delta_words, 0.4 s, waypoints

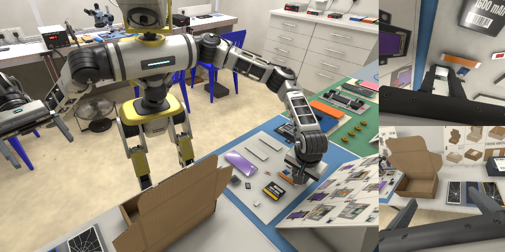R -350 358 364, 65 52 -55, -62 -5 -78, 110. L 386 588 463, 22 95 20, -65 0 76, 26. Base. Camera 609, 0 62 79, 100 0 0

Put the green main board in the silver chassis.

L right 1 up 12 away 3 tipnear 1 ccw 1 tipright 1 close 2 B500500500
